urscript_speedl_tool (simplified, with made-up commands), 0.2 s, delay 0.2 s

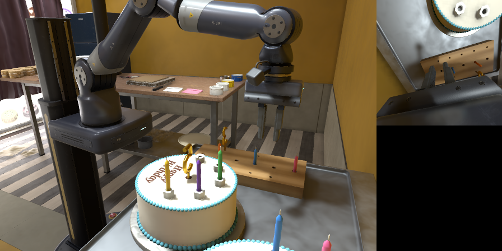R 174 223 536, -2 100 -2, -90 -1 43, 21. Base. Camera 378, -1 35 94, 100 2 0

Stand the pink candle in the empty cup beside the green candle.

speedl(in_tool([-0.132, -0.109, 0.090, 0.02, -0.02, 0.00]), a=5)
rq_move(205)
set_base([0.000, 0.000, 0.00])
